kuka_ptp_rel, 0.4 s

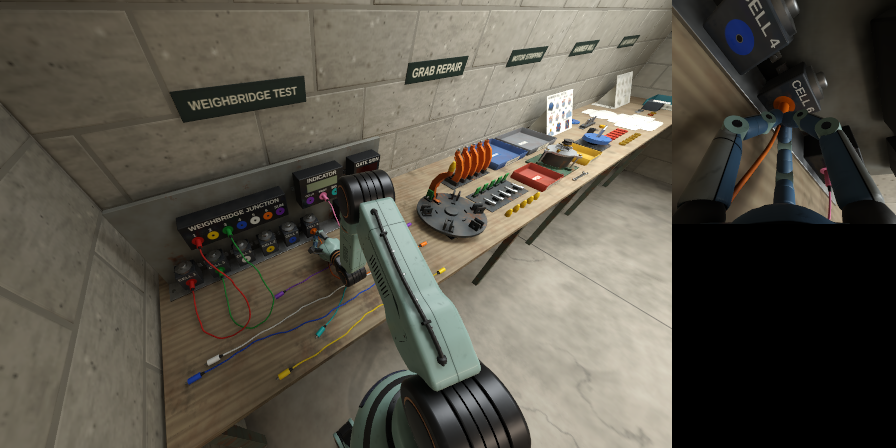R joints 14 60 114 -14 -79 62, 621 -103 893, 98 0 -18, 9 -87 49, 2, tips 0 -9 146, 4 3 144, -10 7 147. Torso joints 310. Base. Camera 39 167 1567, 62 -38 -69, -52 -85 0

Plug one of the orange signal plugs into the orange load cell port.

PTP_REL {A1 -0.55, A2 0.86, A3 -3.03, A4 0.70, A5 1.81, A6 0.70}
GRIP(0.0)
SET_base({forward -0.4, left 0.0, turn_left -0.01})
